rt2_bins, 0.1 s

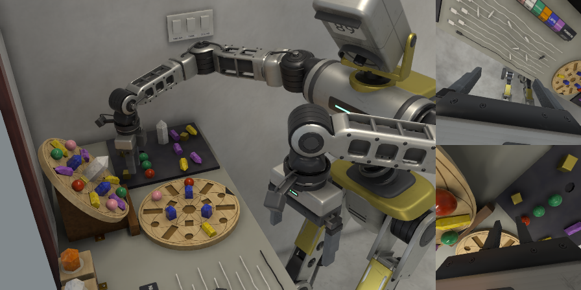R 442 -466 878, 0 0 -100, -70 -71 0, 31. L 470 210 1130, 0 0 -100, 0 -100 0, 110. Base. Camera 931 624 1728, -49 -67 -56, -80 60 -3

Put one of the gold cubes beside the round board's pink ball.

0 130 118 125 129 129 137 184 128 128 128 128 128 128 0 128 128 128
